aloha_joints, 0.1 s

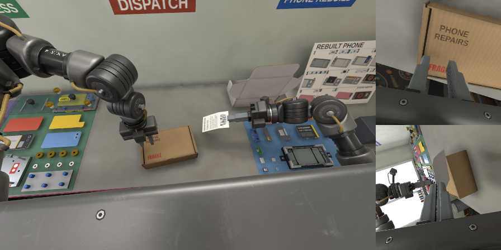R joints 8 48 -4 123 -66 14 -42, 399 -201 156, 18 92 -36, -8 -35 -93, 0. L joints 94 18 -103 131 -76 0 29, 347 127 121, -11 -1 -99, 13 -99 0, 27. Torso joints 752. Base. Head -6 60. Camera 117 -7 630, 50 -5 -87, -10 -100 0
[1.635, 0.322, -1.801, 2.294, -1.323, 0.004, 0.508, 0.25, 0.133, 0.829, -0.071, 2.149, -1.159, 0.249, -0.725, 0.00, 0.752, 0.000, 0.000, 0.000, -0.099, 1.050]

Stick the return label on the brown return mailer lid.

[1.634, 0.324, -1.801, 2.294, -1.322, 0.004, 0.507, 0.25, 0.279, 0.689, -0.254, 2.156, -1.219, 0.172, -0.718, 0.00, 0.752, 0.000, 0.000, 0.001, -0.098, 1.050]
